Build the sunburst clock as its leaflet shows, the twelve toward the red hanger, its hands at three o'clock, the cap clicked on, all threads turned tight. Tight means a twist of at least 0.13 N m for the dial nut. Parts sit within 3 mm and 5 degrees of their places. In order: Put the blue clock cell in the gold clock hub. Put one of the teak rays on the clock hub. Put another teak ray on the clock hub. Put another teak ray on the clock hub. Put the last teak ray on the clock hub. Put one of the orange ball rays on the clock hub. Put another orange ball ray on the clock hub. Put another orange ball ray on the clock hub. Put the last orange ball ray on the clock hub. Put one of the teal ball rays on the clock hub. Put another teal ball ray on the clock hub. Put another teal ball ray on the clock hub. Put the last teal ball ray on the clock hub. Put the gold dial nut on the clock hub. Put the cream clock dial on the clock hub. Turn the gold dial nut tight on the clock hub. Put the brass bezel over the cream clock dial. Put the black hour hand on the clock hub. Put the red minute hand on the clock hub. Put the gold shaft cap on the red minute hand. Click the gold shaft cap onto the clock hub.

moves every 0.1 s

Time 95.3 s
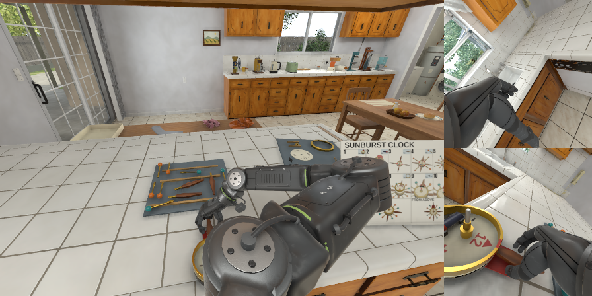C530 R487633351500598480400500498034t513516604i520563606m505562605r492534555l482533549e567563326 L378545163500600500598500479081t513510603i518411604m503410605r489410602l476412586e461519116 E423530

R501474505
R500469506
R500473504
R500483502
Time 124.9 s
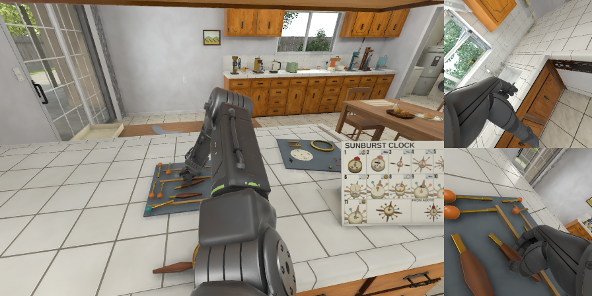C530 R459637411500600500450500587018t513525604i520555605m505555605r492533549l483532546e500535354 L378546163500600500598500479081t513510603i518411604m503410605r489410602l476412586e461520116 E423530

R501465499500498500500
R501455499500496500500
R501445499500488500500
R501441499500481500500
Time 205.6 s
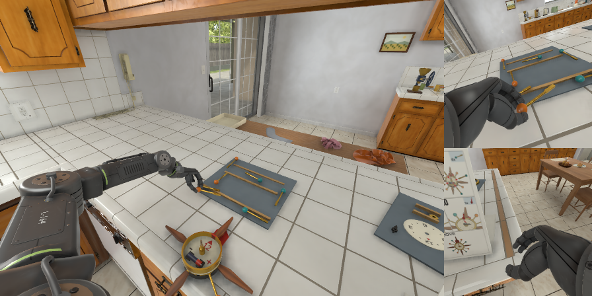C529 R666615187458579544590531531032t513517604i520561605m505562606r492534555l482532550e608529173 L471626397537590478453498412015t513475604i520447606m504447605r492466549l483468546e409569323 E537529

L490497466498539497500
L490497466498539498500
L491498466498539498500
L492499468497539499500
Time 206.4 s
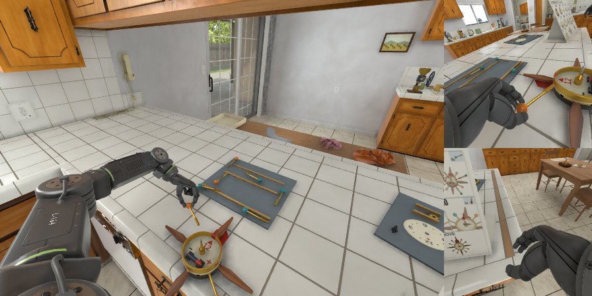C529 R666615187458579544590531531032t513517604i520561605m505562606r492534555l482532550e607529173 L465628376510587453403498475015t513475604i520447606m504447605r492466549l483468546e414573325 E537529

L497530492e508508504
L499522496e507507504
L499512499500501500500e505503502
L499504499
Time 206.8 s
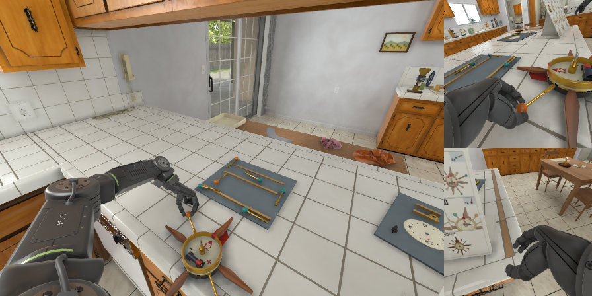C529 R666615187458579544590531531032t513517604i520561605m505562606r492534555l482532550e608529173 L465635374508587452402497480015t513475604i520447606m504447605r492466549l483468546e416575326 E537529

hold
hold
hold
hold
L501499496
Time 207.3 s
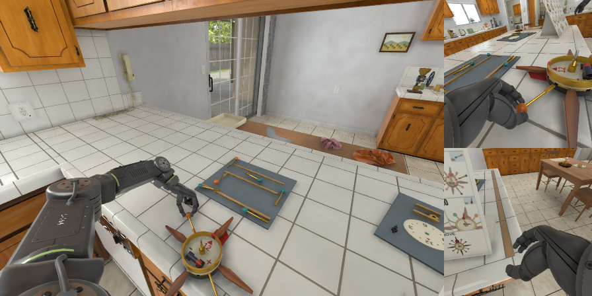C529 R666615187458579544590531531032t513517604i520561605m505562606r492534555l482532550e608529173 L465636374508587452402497480015t513475604i520447606m504447605r492466549l483468546e416575326 E537529

L502499494499501499500
L503499492
L502500493
L501500495
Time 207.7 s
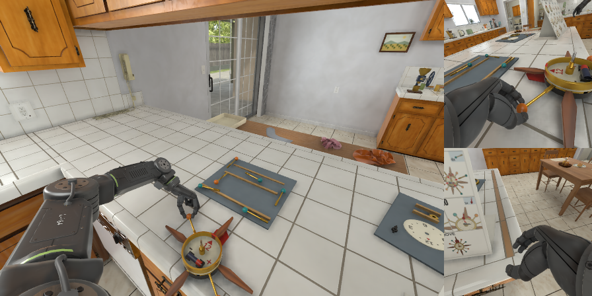C529 R666615187458579544590531531032t513517604i520561605m505562606r492534555l482532550e607529173 L466636372508587451402498481015t513475604i520447606m504447605r492466549l483468546e415575326 E537529

hold
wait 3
L500499497
L501499495
L502499494
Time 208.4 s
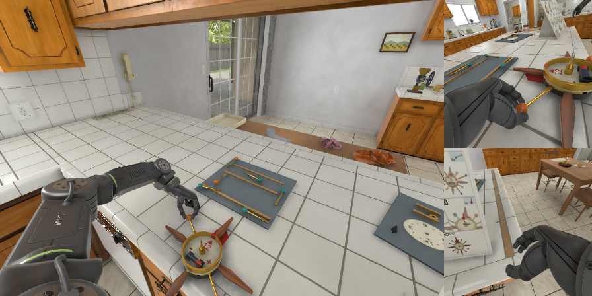C529 R666615187458579544590531531032t513517604i520561605m505562606r492534555l482532550e607529173 L466636371508587451402498481015t513475604i520447606m504447605r492466549l483468546e414575325 E537529

L502499493
L502500494
L502500493
L502499493
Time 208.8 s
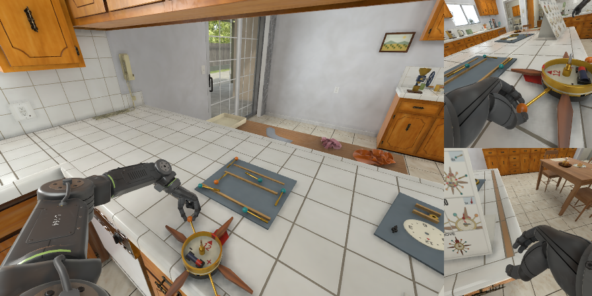C529 R666615187458579544590531531032t513517604i520561605m505562606r492534555l482532550e607529173 L467636369508587451402498481015t513475604i520447606m504447605r492466549l483468546e413574324 E537529

L502499493
L502499493
L502500494
L502500493
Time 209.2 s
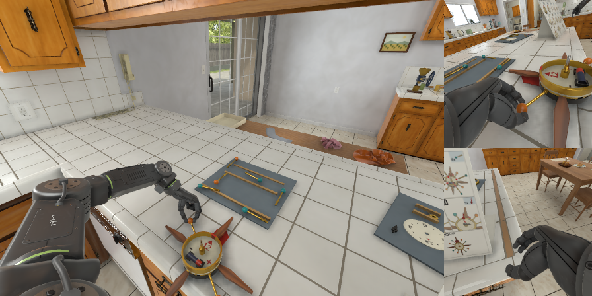C528 R666615187458579544590531531032t513517604i520561605m505562606r492534555l482532550e608529173 L468636367508587451402498481015t513475604i520447606m504447605r492466549l483468546e412573324 E537529

L501499494
hold
L500499497
hold
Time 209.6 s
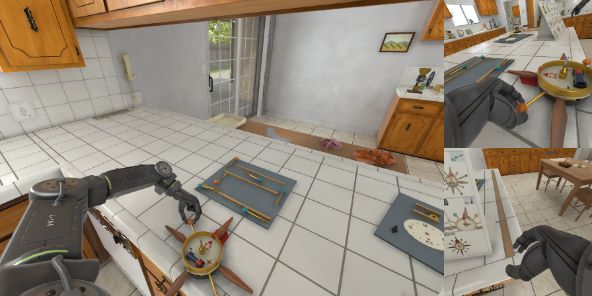C529 R666615187458579544590531531032t513517604i520561605m505562606r492534555l482532550e608529173 L468636366508587451402498481015t513475604i520447606m504448605r492466549l483468546e411573323 E537529

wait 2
Lt501492498i499505499m500504499
Lt501500500i500499500m500501500
Lt500501500m500499500
Lt500501500i500498500m500498500
Lt500501500i500498500m500497500
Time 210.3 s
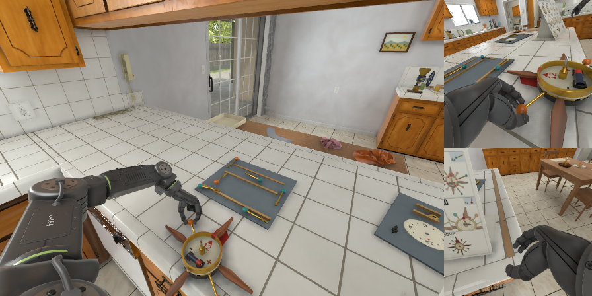C529 R666615187458579544590531531032t513517604i520561605m505562606r492534555l482532550e608529173 L468636365508587451402498481019t512477604i520446606m504446605r492466549l483468546e411573323 E537529

Lt500502500i500497500m500497500
Lt500506500i500492500m500493500r500500502l500500501
Li500493500m501494500r500501502
Lt500504500r500500505l499499503
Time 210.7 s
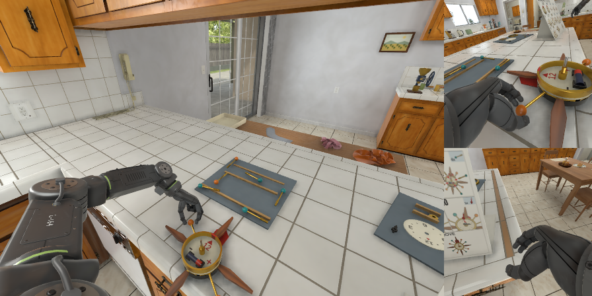C528 R666615187458579544590531531032t513517604i520561605m505562606r492534555l482532550e608529173 L468636365508587451402498481029t512482604i519440606m504440605r492466551l483468546e411573323 E537529

Ll500500503
hold
Lr500500502
Ll500500501
hold
L498494503
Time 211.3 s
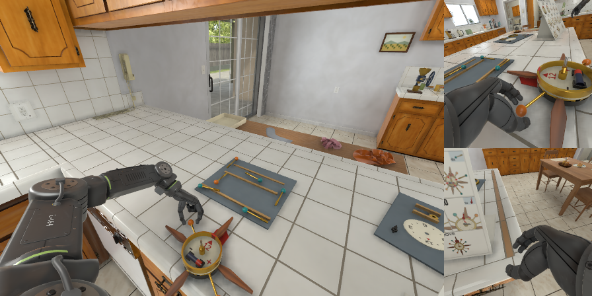C528 R666615187458579544590531531032t513517604i520561605m505562606r492534555l482532550e608529173 L468636365508587451402498481032t512483604i520438606m505439605r492466555l482468550e411573323 E537529

L498485508
L497477513
L497472515
L497476513
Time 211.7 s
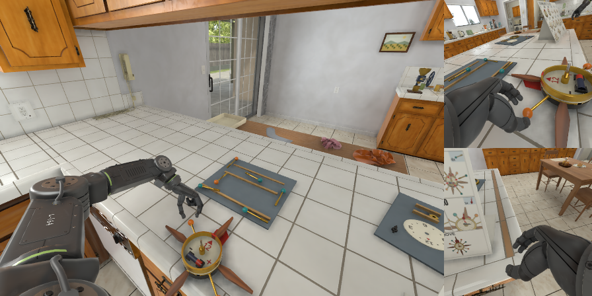C528 R666615187458579544590531531032t513517604i520561605m505562606r492534555l482532550e608529173 L468630369508587451402498481033t512483604i520438606m505438605r492466555l482468550e412572324 E537529

L498485508
hold
hold
L499499500
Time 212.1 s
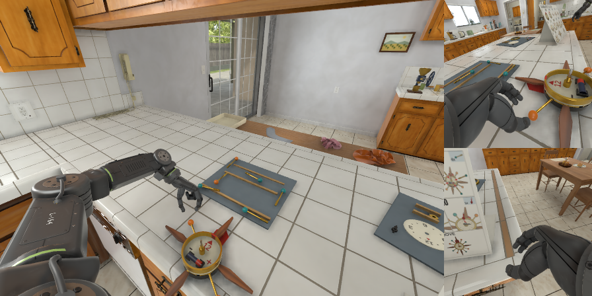C529 R666615187458579544590531531032t513517604i520561605m505562606r492534555l482532550e607529173 L468626371508587451402498481033t512483604i520438606m505438605r492466555l482468550e412572325 E537529

hold
L499499499
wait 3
L500494504500493500500t500501500i500499500m500498500
L501489510501486500500
L501482516501477500500
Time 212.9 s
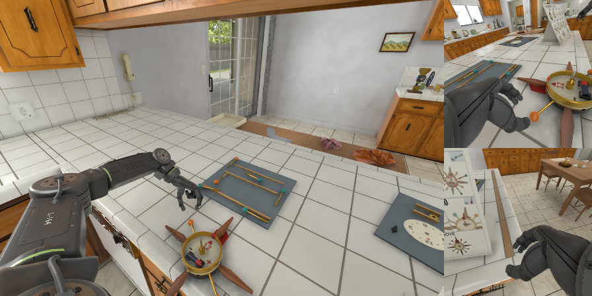C529 R666615187458579544590531531032t513517604i520561605m505562606r492534555l482532550e607529173 L468625372509587451403498477033t512484604i520438606m505438605r492466555l482468550e411571324 E537529

L502477521502470500500
L503477526502466500500
L504480529503464500500
L504484531503464501500
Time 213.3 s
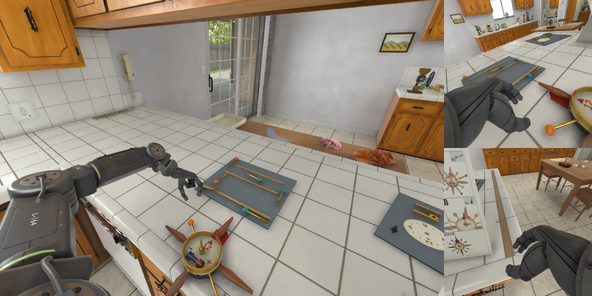C528 R666615187458579544590531531032t513517604i520561605m505562606r492534555l482532550e608529173 L469618381526588460418498443035t512484604i520437606m505437605r492466555l482468550e407567321 E537529

L505488533503463501500
L505491534502463501500
L505494534502463501500
L506496535502463502500
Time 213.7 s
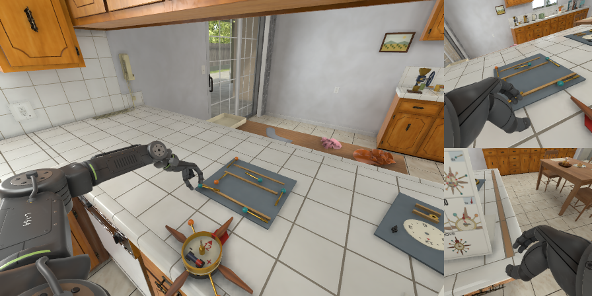C528 R666615187458579544590531531032t513517604i520561605m505562606r492534555l482532550e608529173 L471615392537589474448497415035t512484604i520437606m505437605r492466555l482468550e406565320 E537529

L507498536502463502500
L508499536503463502500
L508501536503463502500
L508503536502463502500e524506518
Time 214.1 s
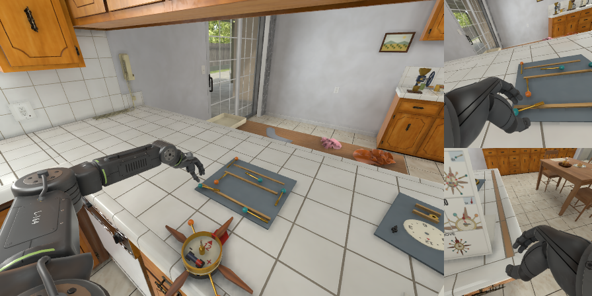C528 R666615187458579544590531531032t513517604i520561605m505562606r492534555l482532550e608529173 L474615404542590492486498401035t512484604i520437606m505437605r492466555l482468550e409567323 E537529

L507504536502463502500
L507506535502462503500
L507510533502462503500
L507515531501462503500
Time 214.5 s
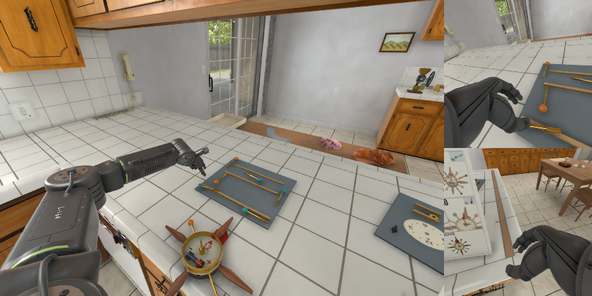C529 R666615187458579544590531531032t513517604i520561605m505562606r492534555l482532550e607529173 L476617416539591509527498404035t512484604i520437606m505437605r492466555l482468550e419570329 E537529

L507519528501464503500
L506519523500469503500
L504516517500476503500
L502510510501484502500
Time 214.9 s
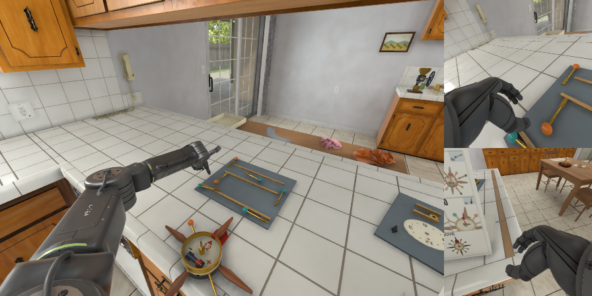C529 R666615187458579544590531531032t513517604i520561605m505562606r492534555l482532550e607529172 L478623425531592522559499419035t512484604i520437606m505437605r492466555l482468550e433574335 E537529

hold
hold
hold
L499500500
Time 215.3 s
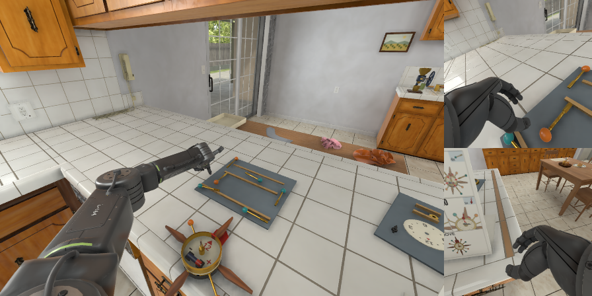C529 R666615187458579544590531531032t513517604i520561605m505562606r492534555l482532550e607529173 L478624427529593525565500424035t512484604i520437606m505437605r492466555l482468550e436575336 E537529

hold
hold
hold
hold
L509507492500498500500
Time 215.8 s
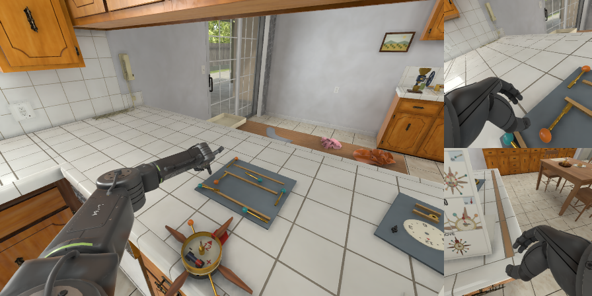C529 R666615187458579544590531531032t513517604i520561605m505562606r492534555l482532550e607529172 L478624427529593525565500424035t512484604i520437606m505437605r492466555l482468550e437575336 E537529

L518515486500496500500
L525523483499495500500
L526527485499495500500
L520527492500496500500
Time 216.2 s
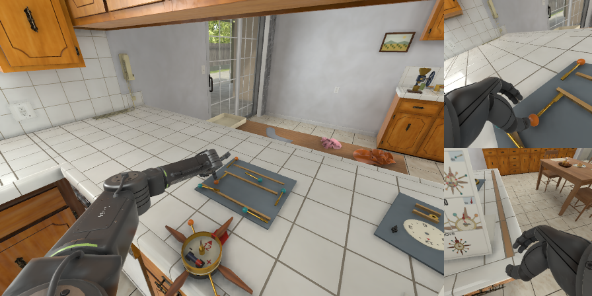C529 R666615187458579544590531531032t513517604i520561605m505562606r492534555l482532550e607529173 L485631423527593526568500427035t512484604i520437606m505437605r492466555l482468550e440579336 E537529

L513524498
L506516501
hold
L500502500
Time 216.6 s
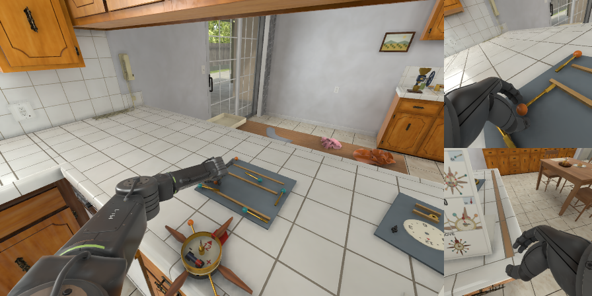C529 R665615186458579544590531531032t513517604i520561605m505562606r492534555l482532550e607529172 L488637422527593526570500429035t512484604i520437606m505437605r492466555l482468550e445582336 E537529

hold
hold
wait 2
Lt500495500i500506500m500505500
hold
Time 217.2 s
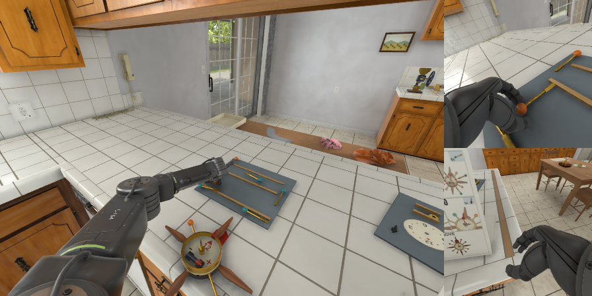C529 R666615187458579544590531531032t513517604i520561605m505562606r492534555l482532550e607529172 L489637422527593526570500428031t512482604i520439606m505439605r492466555l482468550e445582336 E537529

Li500506500m500505500
Lt500496500i500507500m500505500
Lt500496500i500506500m500505500
Li500507499m500505500
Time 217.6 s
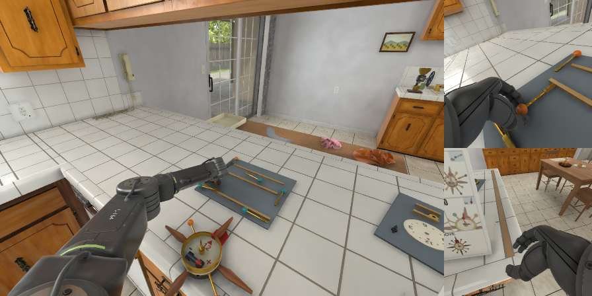C529 R666615187458579544590531531032t513517604i520561605m505562606r492534555l482532550e607529172 L489637422527593526570500428019t512478604i520447606m505445605r492466555l482468550e445582336 E537529

Lt500496500i500507499m500505500
Lt500501500i500502500m500505500
Lm500503500
Lt501492498i499504499m500502499
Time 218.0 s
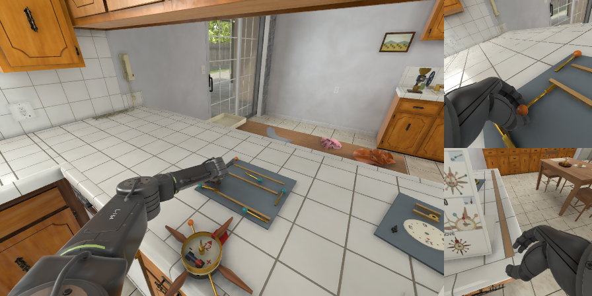C529 R666615187458579544590531531032t513517604i520561605m505562606r492534555l482532550e607529172 L489637422527593527570500429018t512479605i520449606m505448606r492466555l482468550e445582336 E537529

Lt502484496i499507498m500504498r500500498l500500498
Lm500504497l501500498
Li499508497m500506497r500500497
Ll501499498
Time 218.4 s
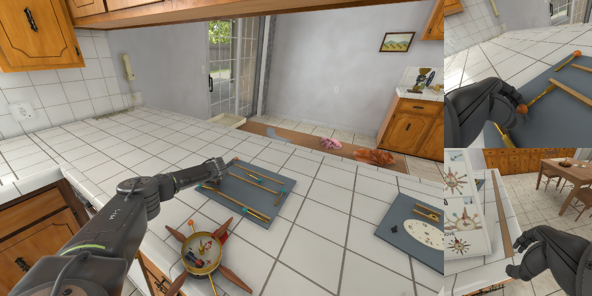C529 R666615187458579544590531531032t513517604i520561605m505562606r492534555l482532550e607529173 L489637422527593526570500428015t513476604i520449606m506448605r492466553l483468548e445582336 E537529

Lr499500498
Lr499500498l500500498
hold
Lt501486496r500500498l500500498
Ll501501500
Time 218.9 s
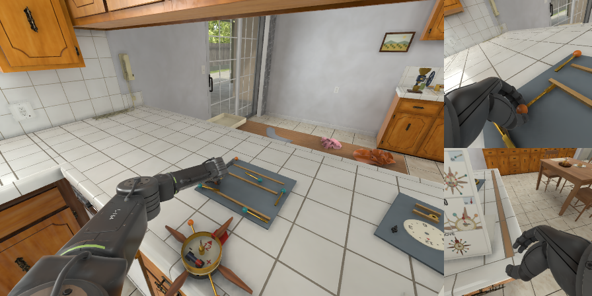C529 R666615187458579544590531531032t513517604i520561605m505562606r492534555l482532550e607529172 L489637422527593526570500428015t512477604i520450606m506448605r492466550l482467545e445582336 E537529

Lr500499498l501501500
hold
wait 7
R493495492 L499489499e498491502
R486490483 L499478499e496488503
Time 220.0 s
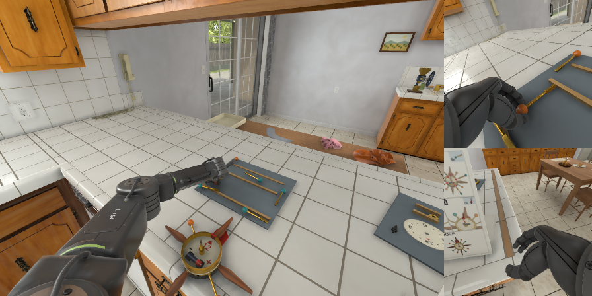C529 R665615186458579544590531531032t513517604i520561605m505562606r492534555l482532550e607529172 L489637422527593526570500429015t512477604i520450606m506448605r492466549l483468546e445581336 E537529

R477484471 L499464499500503500500
R471480462 L498456499500507500500
R467478457 L498452500500516500500
R467478457 L497452501500524500500
